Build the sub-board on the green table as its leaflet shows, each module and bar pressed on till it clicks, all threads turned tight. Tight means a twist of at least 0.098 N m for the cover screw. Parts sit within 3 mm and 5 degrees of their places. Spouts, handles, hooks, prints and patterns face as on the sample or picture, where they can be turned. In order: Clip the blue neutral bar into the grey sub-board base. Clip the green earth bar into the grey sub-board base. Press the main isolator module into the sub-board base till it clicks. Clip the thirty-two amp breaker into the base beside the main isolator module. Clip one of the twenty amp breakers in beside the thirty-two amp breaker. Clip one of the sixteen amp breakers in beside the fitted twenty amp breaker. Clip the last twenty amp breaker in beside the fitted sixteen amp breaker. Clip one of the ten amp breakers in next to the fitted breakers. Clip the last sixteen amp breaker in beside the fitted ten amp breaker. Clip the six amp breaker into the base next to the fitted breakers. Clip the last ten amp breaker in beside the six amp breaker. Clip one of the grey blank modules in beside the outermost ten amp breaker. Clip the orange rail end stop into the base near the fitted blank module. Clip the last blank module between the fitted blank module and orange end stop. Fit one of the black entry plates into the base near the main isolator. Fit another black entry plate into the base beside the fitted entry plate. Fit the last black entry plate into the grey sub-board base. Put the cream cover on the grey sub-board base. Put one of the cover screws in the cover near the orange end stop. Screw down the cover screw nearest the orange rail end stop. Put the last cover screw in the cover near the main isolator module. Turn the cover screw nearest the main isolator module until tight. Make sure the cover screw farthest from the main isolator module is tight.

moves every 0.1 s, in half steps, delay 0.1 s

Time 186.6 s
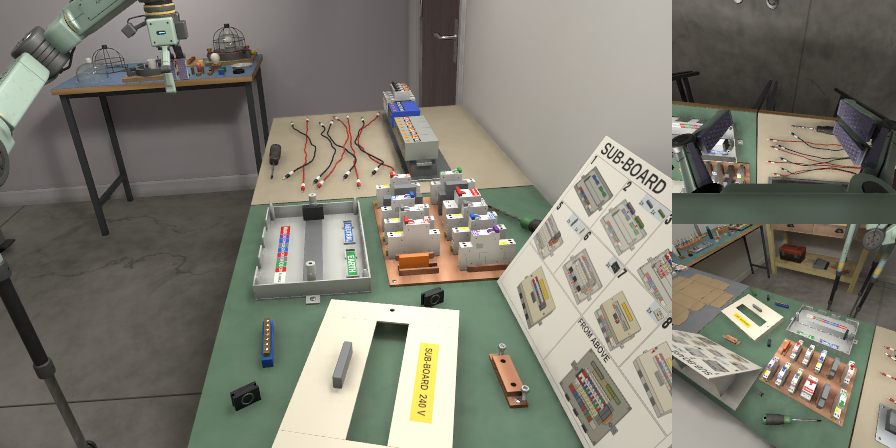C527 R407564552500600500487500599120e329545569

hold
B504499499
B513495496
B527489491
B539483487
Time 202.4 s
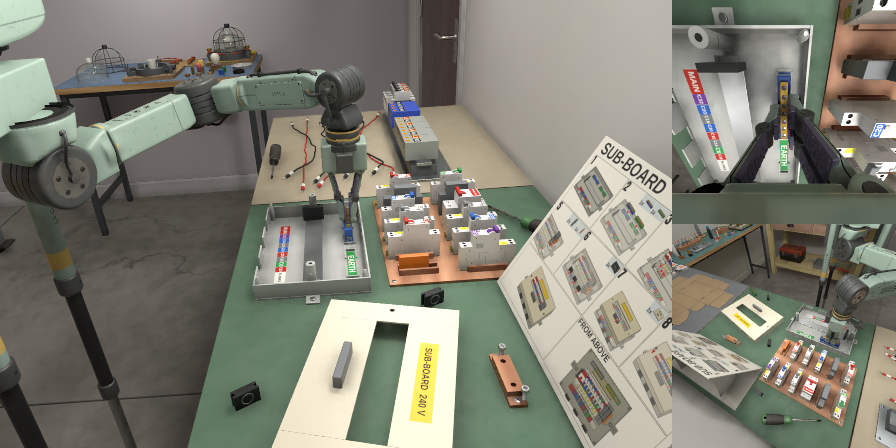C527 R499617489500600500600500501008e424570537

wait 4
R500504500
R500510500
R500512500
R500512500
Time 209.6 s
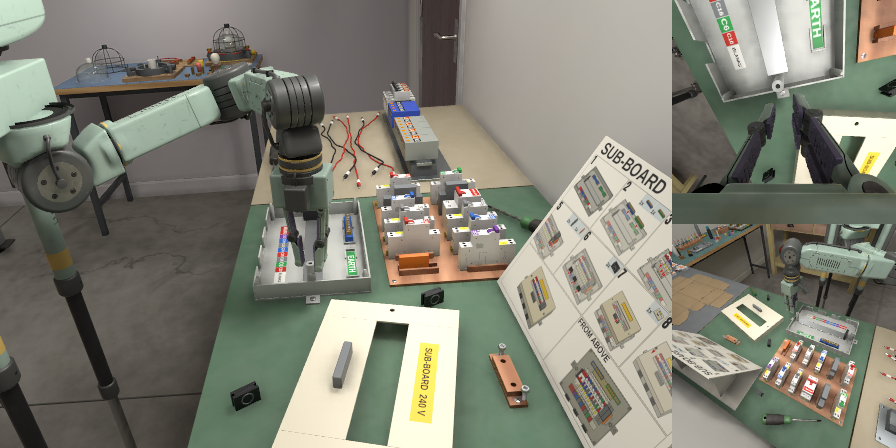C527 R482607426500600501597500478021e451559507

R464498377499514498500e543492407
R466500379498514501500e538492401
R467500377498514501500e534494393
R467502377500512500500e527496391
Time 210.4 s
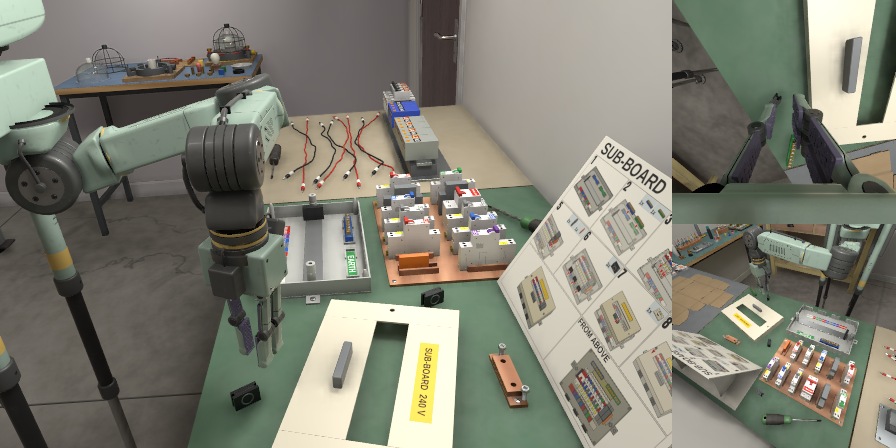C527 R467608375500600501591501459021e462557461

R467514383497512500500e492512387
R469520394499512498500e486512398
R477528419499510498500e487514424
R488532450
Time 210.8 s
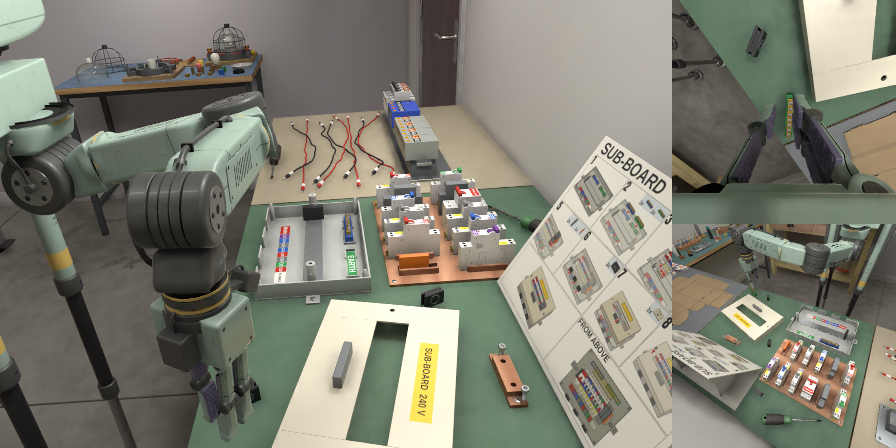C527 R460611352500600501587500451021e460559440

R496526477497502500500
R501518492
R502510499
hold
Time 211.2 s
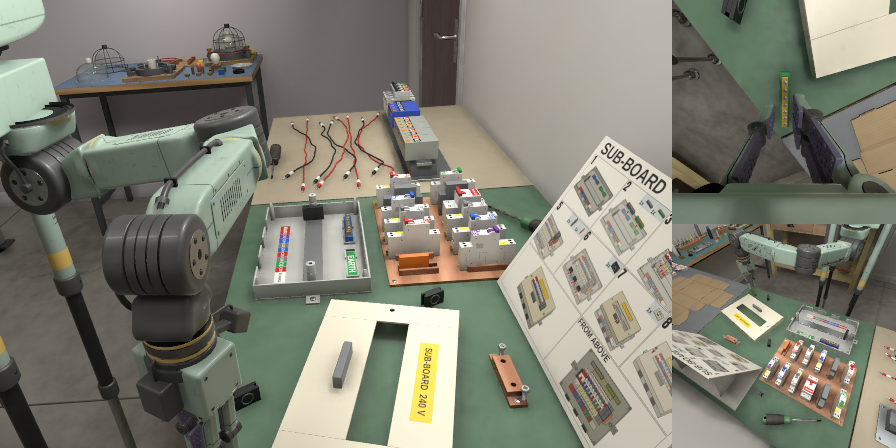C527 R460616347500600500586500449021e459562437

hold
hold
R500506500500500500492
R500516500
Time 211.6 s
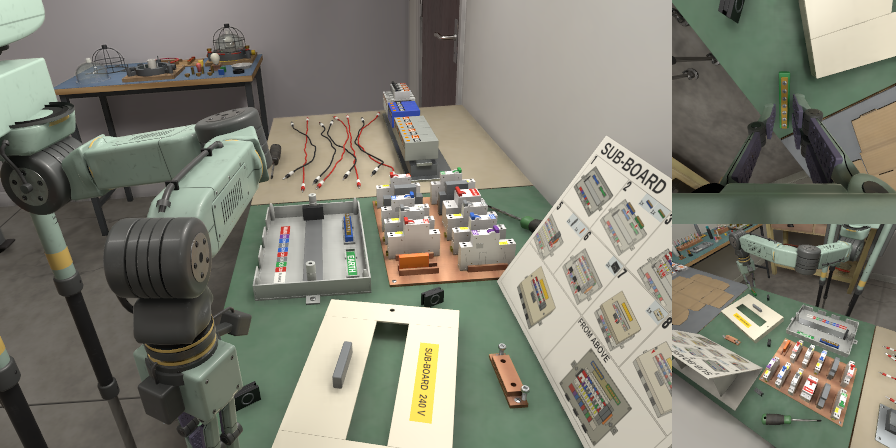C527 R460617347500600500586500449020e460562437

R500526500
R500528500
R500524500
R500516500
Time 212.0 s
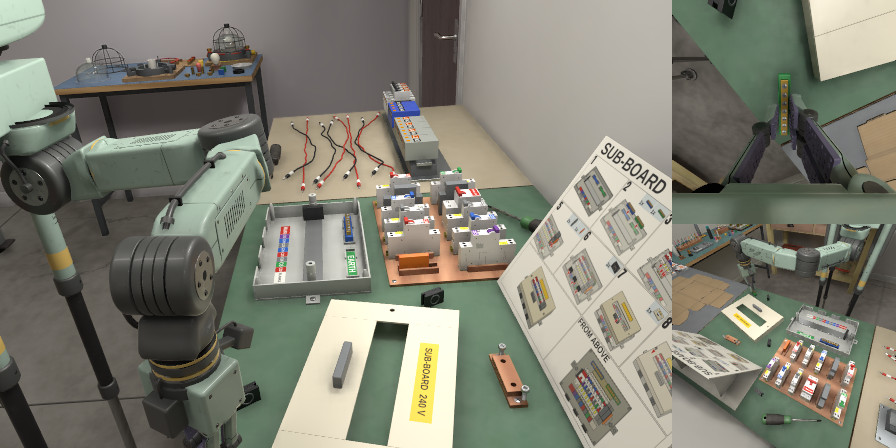C527 R460622347500600500586500449013e460565437

R500508500
hold
hold
R500504500501500502486
hold
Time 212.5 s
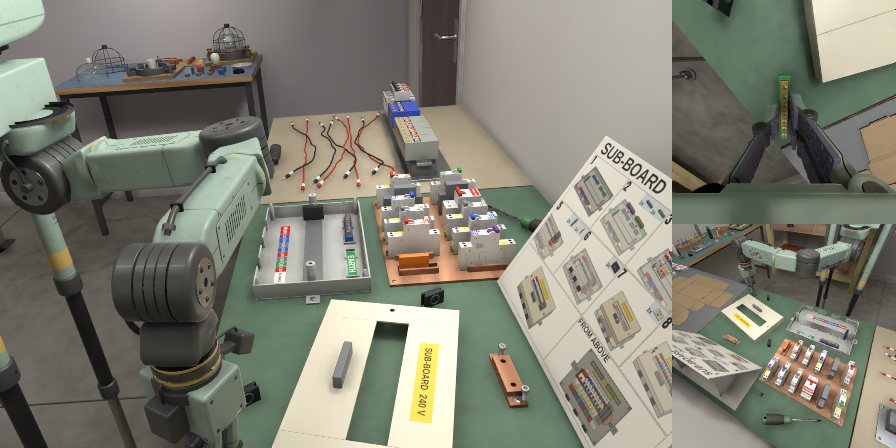C527 R460622347500600500586500449013e460566437

hold
hold
hold
R500504500500500500500
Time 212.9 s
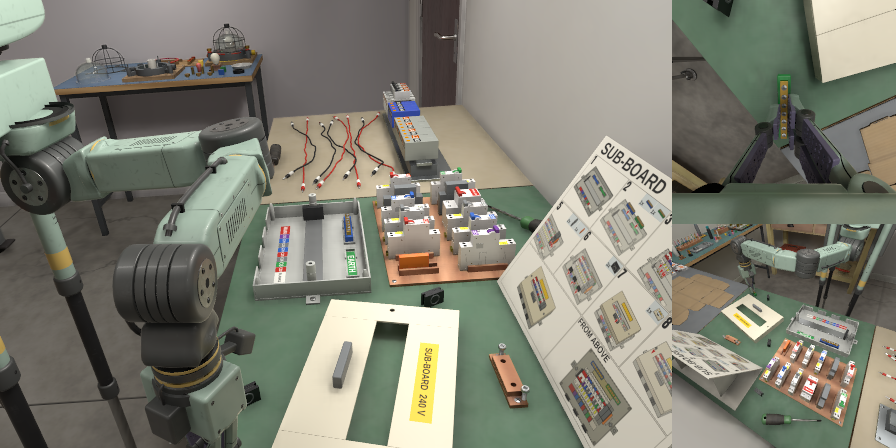C527 R460622347500600500586500450008e460566437

hold
hold
hold
hold
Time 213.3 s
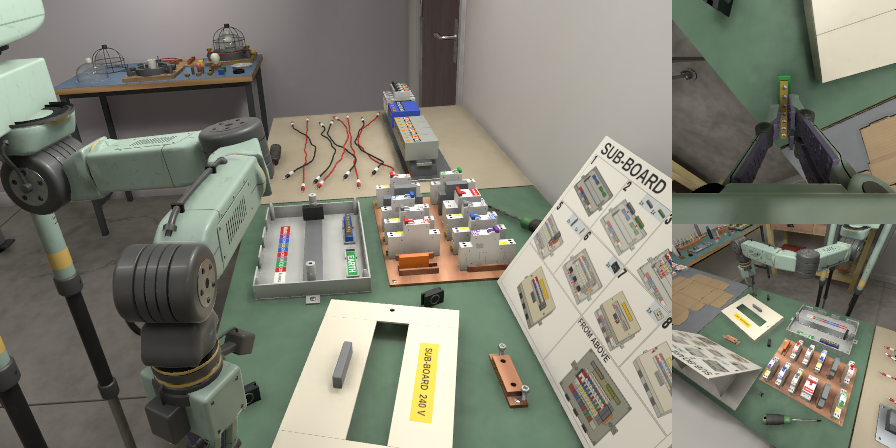C527 R460622347500600500586500450008e460566437

R502488509500498500500e501488510
R508474522e503478521
R519460552500492500500e508472552
R531456584500488500500
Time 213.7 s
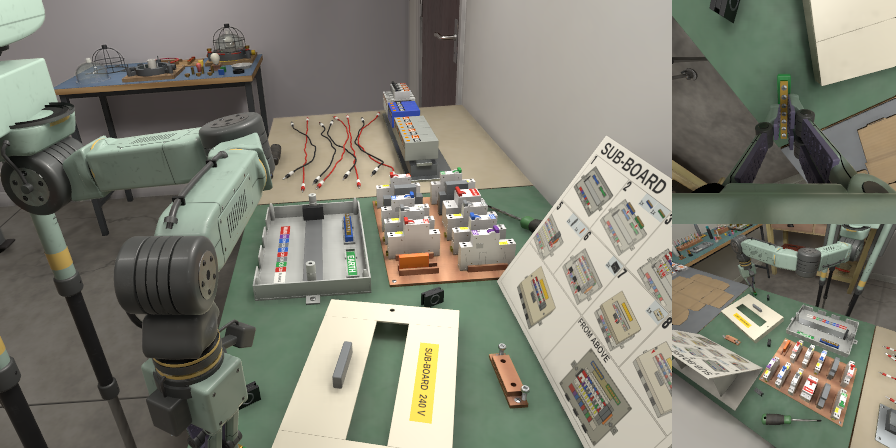C527 R461619350500600500587500451008e461562443

R538462607500486500500
R544470621501484502500e508486615
R545478625501482502500e501486616
R544482624501482502500e492488616
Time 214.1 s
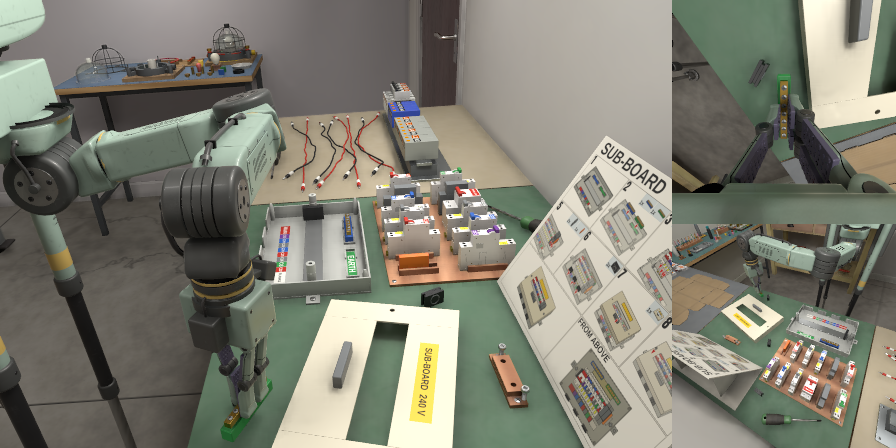C527 R469612373500600499592499461008e462559466

R544486621501482502500e485492611
R545488625501482502500
R545490625501484502500
R544492624503484500500e468502600
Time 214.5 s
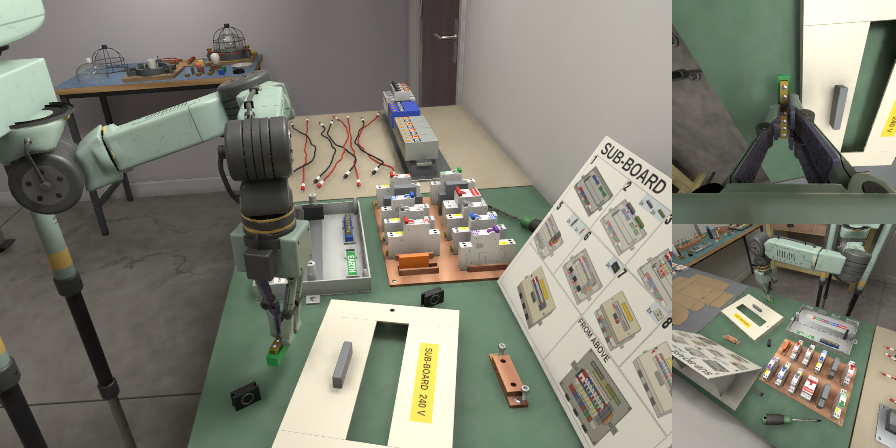C527 R478609399500600499596500473008e458559490

R545494622503482500500e462498594
R544492624500482500500e458502589
R543496622500484500500e456506583
R544500624502484499500e454508578
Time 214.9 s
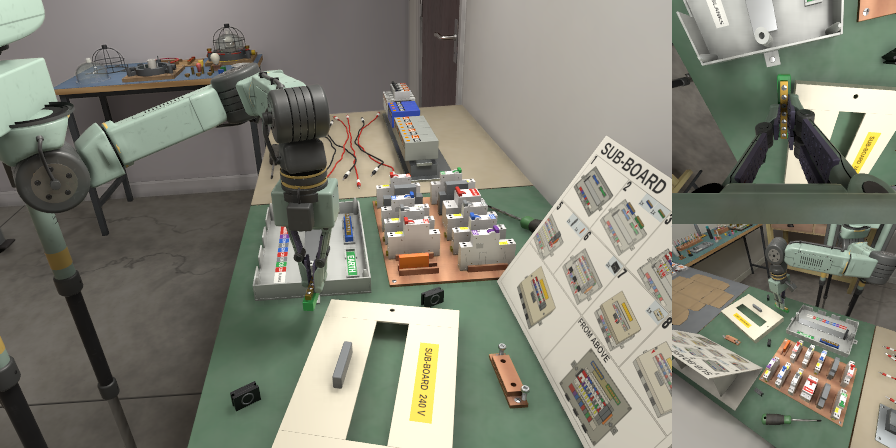C527 R487607425500600499599500485008e450560509

R545504622503482500500e456510568
R543508616501482502500e458510558
R538516605500486500500e463510548
R531524584502488499500
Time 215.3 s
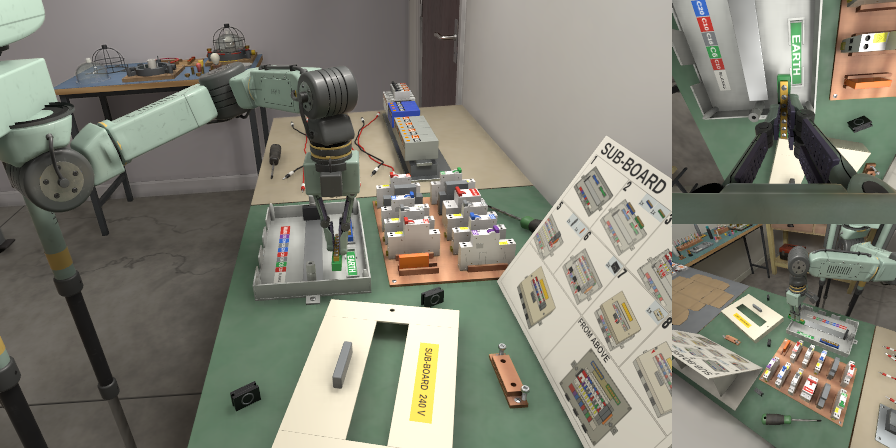C527 R496609450499600499600501497008e441562522

R519534552
R507540520
R501530504
R500516500
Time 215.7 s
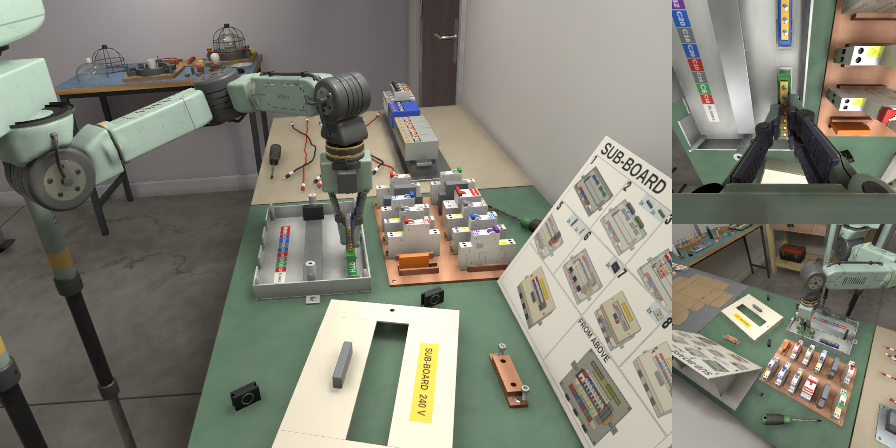C527 R500616459500600500600500501008e439566525

hold
hold
hold
hold
R500504500500498500500
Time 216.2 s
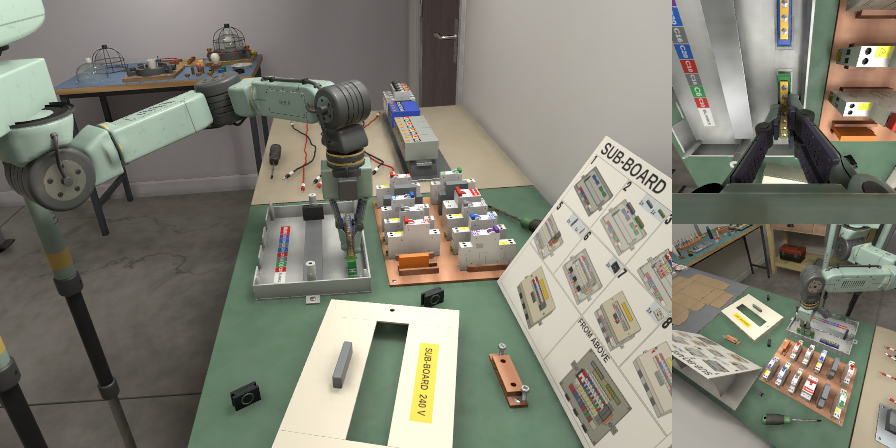C527 R500617459500600500600500501008e439566525

R500510500
R500512500
R500512500
R501510502
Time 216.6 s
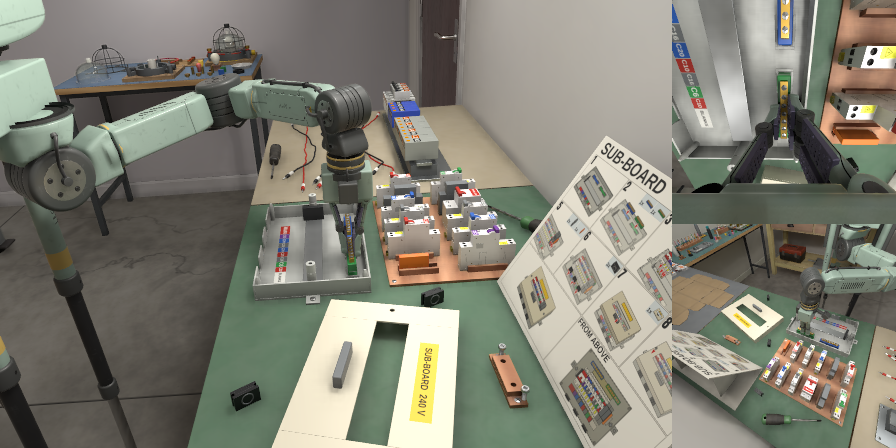C527 R500619459500600500600500502008e439568525

R501508502
R500506500
R500506500
R500504500
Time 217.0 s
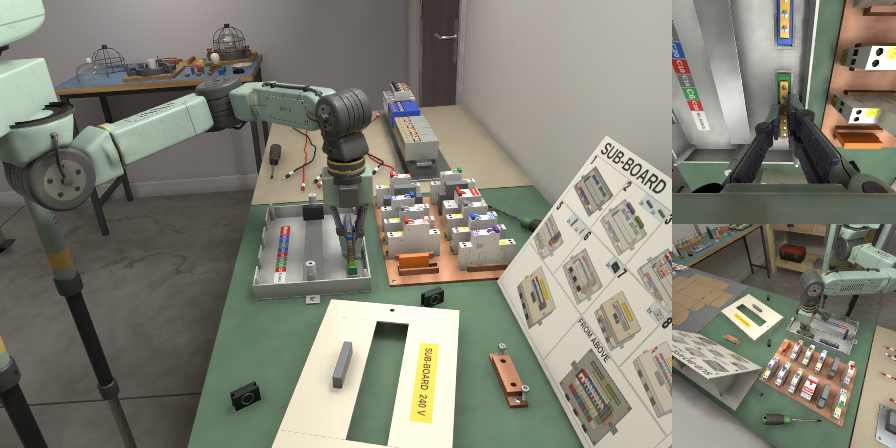C527 R500621459500600500600500502008e439569525

hold
hold
R500506500
R500510500e498500501
R500514500e498500501
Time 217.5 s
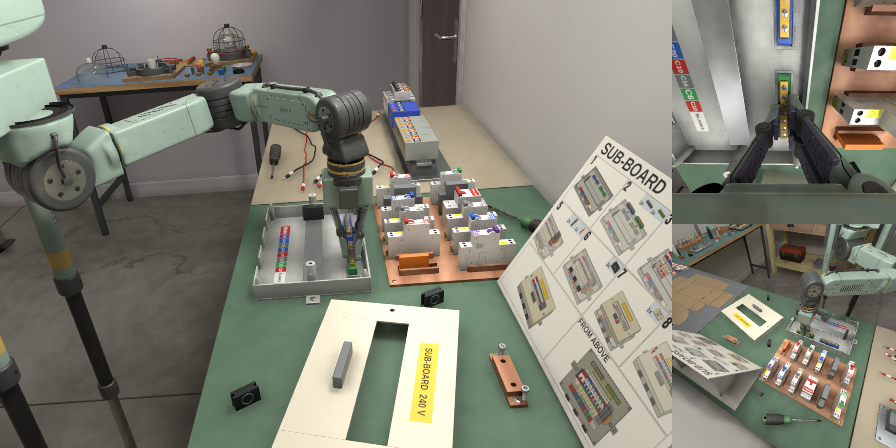C527 R500621459500600500600500502008e439569525

R500520500
R500526500
R500530500
hold
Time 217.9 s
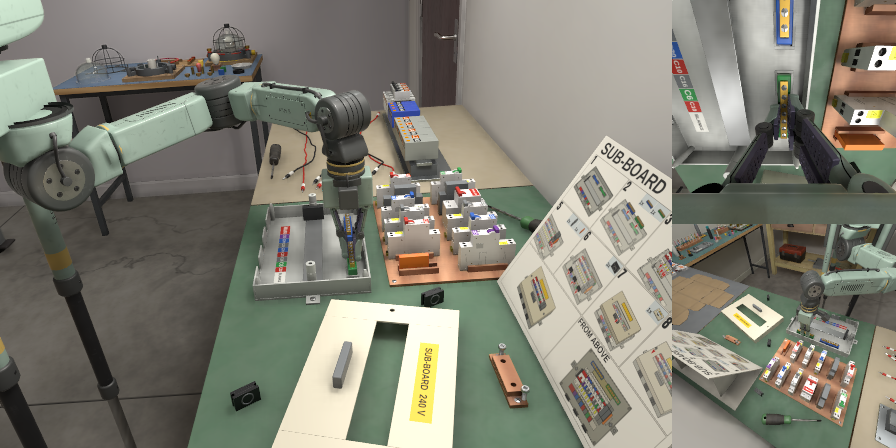C527 R500621459501600500600499502008e439568525

hold
R500518500
R500508500500500503508
R500502500
R500498500
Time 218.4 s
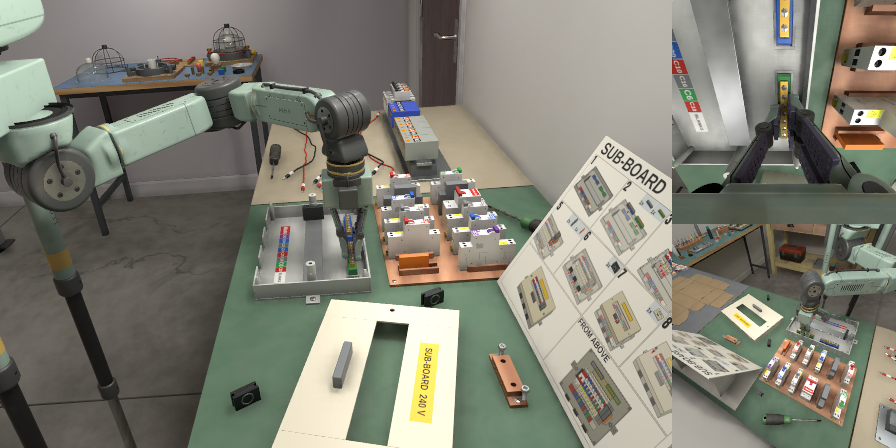C527 R500621459500600500600500502008e439569525

R500496500
hold
hold
hold
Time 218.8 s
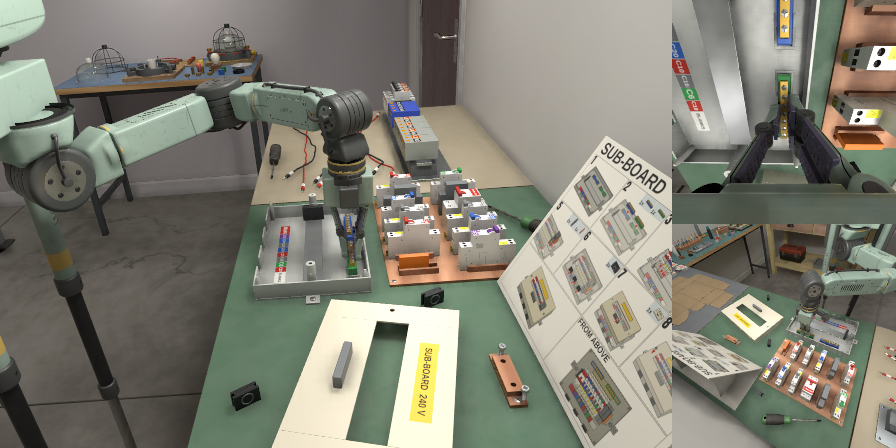C527 R500621459500600500600500502008e439568525

hold
hold
R500500500500500500490
hold
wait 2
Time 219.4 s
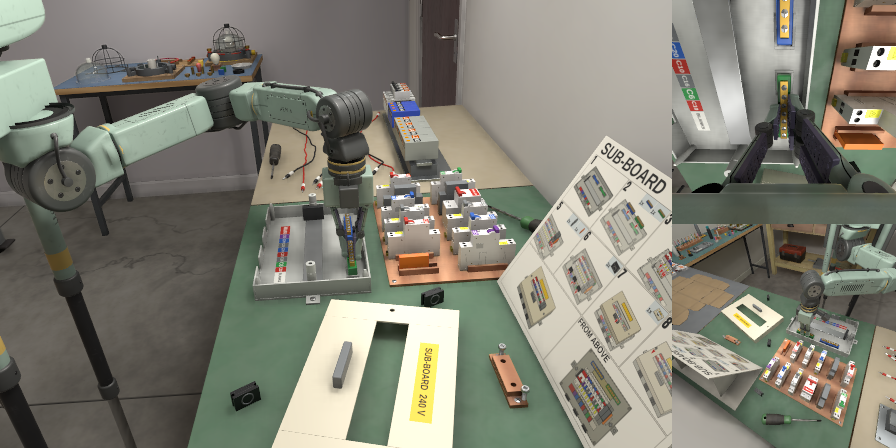C527 R500621459500600500600500502008e439568525

hold
hold
R500498500
R500492500
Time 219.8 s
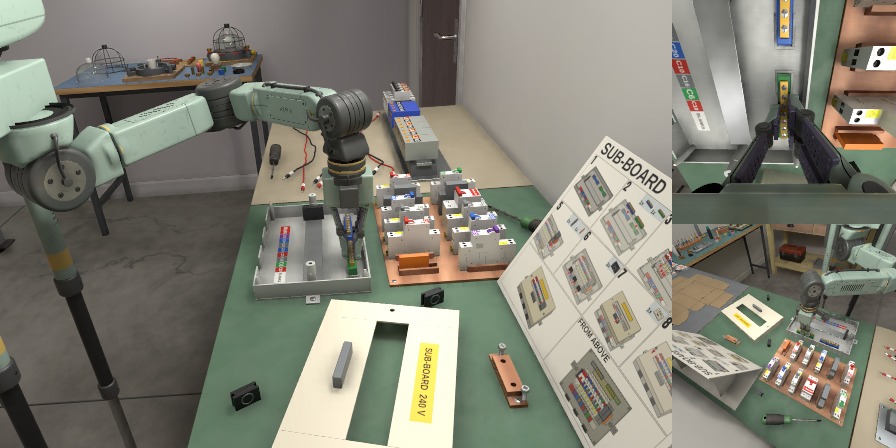C527 R500621459500600500600500502008e439568525

R500484500
R500480500
R499484498
hold
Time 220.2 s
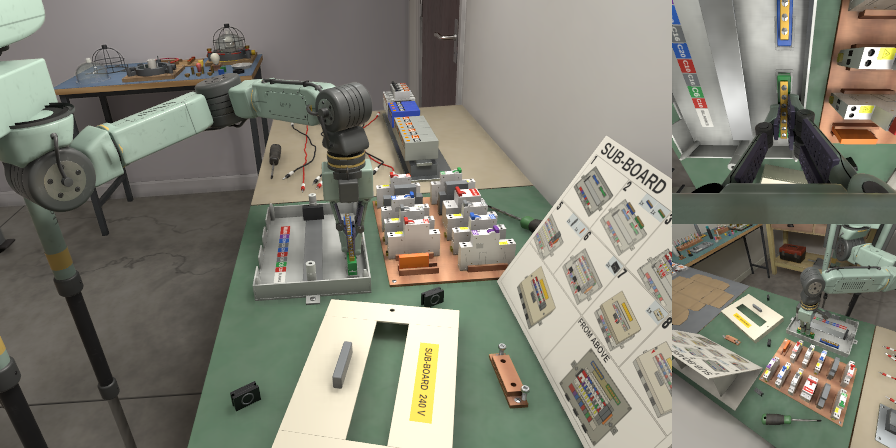C527 R500617459500600500600500502008e439567525

R500498500
hold
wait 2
R500504500
R500508500e497498503
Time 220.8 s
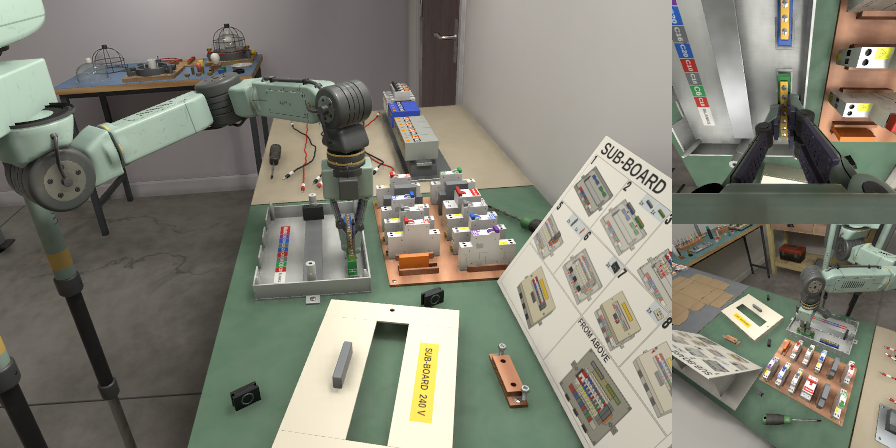C527 R500617459500600500600500502008e439567525

R500512500
R500512500
R500510500
R500508500
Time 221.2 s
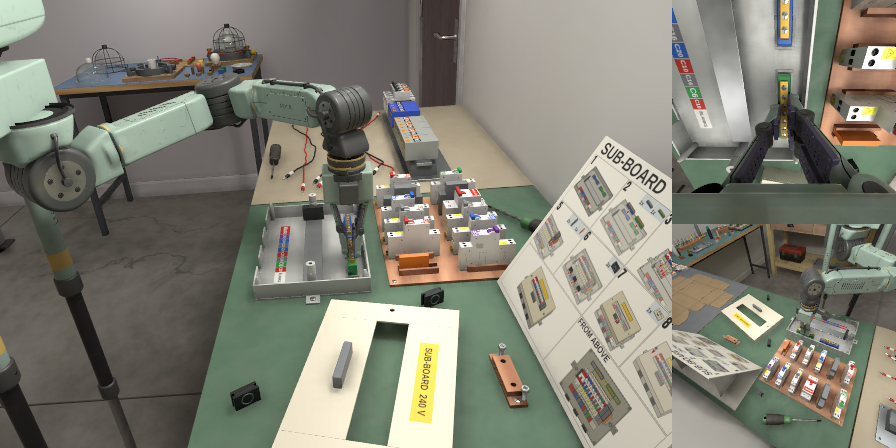C527 R500620459500600500600500502008e439567525

R500508500
R500506500
hold
R500500500
